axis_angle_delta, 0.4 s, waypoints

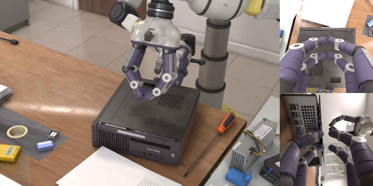R 778 190 116, 94 32 10, -9 -3 100, 14, tips 30 -20 234, 29 20 234, -29 20 234, -29 -20 235. L 997 266 186, 39 13 -91, 32 -95 0, 3, tips 30 17 232, 29 -11 233, -29 -15 232, -29 13 232. Camera 1924 924 930, -67 -50 -55, -61 79 2

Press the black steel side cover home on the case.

right position: 0.0 0.0 0.1; rotation: -0.36 -0.93 0.11 0.2; gripper: 1.4; index: 0.0 0.0 0.0; middle: 0.0 0.0 0.0; ring: 0.0 0.5 -0.1
left position: 0.0 0.0 0.0; gripper: 0.0; thumb: 0.0 -1.0 -0.5; index: 0.0 1.4 -0.7; middle: 0.0 1.4 -0.7; ring: 0.0 -1.4 -0.7
